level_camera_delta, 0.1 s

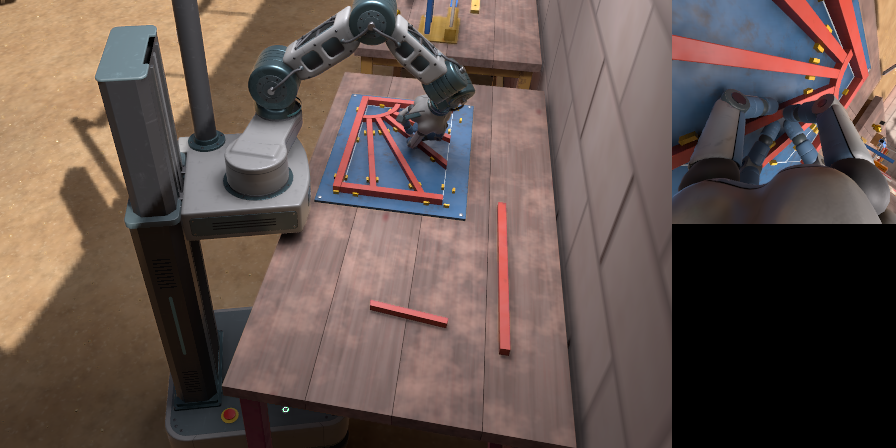R 210 946 1443, -26 82 51, 37 -40 84, 16, tips 0 -24 156, 11 0 152, 0 12 152, -21 0 156. Base. Camera 980, 0 66 75, 100 0 0

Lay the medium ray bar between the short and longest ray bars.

R500496500500500500504t500498500i502500499m500502499r499500499 B500500500
